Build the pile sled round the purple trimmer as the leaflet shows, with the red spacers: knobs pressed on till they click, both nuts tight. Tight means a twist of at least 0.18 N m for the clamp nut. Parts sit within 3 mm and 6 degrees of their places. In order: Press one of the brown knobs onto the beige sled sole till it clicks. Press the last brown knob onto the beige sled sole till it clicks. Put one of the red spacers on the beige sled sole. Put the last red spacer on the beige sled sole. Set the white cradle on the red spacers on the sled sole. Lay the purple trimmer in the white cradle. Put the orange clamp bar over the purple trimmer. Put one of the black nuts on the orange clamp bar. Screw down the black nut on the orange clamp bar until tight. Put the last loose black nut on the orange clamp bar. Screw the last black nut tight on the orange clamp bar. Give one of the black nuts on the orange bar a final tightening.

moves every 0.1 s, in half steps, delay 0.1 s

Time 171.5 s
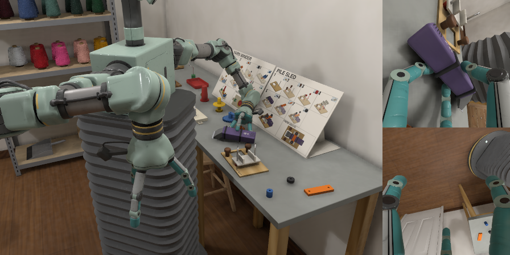C526 R473610396500600500537500593142t500418647i571541647m429541647e403561399 L545675591463542417491410458049t500537647i526483645m476485645e527594656

Lt500503500i503498500m496498500
Lt500504500i506498501m491496501
Lt500503500i507497501
Lt500500499i509497502m494497501
Li509497501
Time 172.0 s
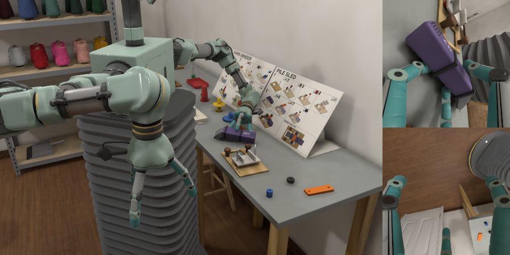C526 R473610396500600500537500593142t500418647i571541647m429541647e403560399 L544675591463543417491410458061t500541647i531481646m467481646e527594656

Lt500499500i508497501m498499500
Lt500507500i514493500m492496500
L500498500502500499500t500514500i521488499m487493500
L500496500506500498500i522487498
L500494500511500495500i520486498
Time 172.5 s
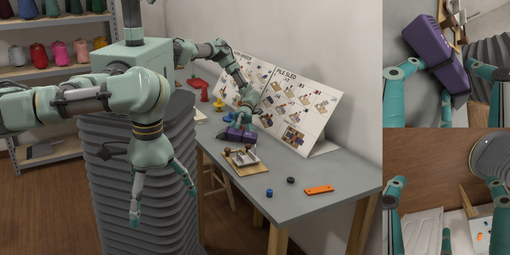C526 R473610396500600500537500593142t500418647i571541647m429541647e403560399 L545675591464543418491410457084t500552646i544480646m456475647e527593657

L498492501518500492500i517486498
L498492501528500489500i515487498
L497494499538500486500i512488498
L497496499547500481500i509489499
L496498499554500477500i506490499
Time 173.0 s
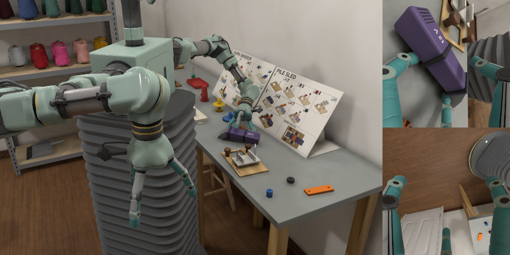C526 R473610396500600500537500593142t500418647i571541647m429541647e403560399 L544674591467560427484420442096t500554646i555475645m454473647e522588660

L496500499559500473500i504490500
L497502497561498473500i501491500
L497504497563498472500i499491501m499500500
L497504499563498472500i496492501
L498504501561498473500i494492501
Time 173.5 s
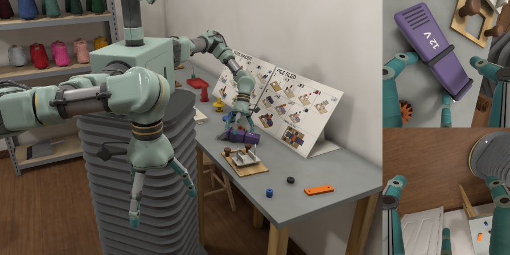C526 R473610396500600500537500593142t500418647i571541647m429541647e403560399 L544675591481588457471453416098t500554646i556470646m453473647e520584663

L500504500557498476500i493494501
L502500499552498478500i493497501
L502494499546498479500i495504500
L500488500538498482500i497508500
L500486500529500485500
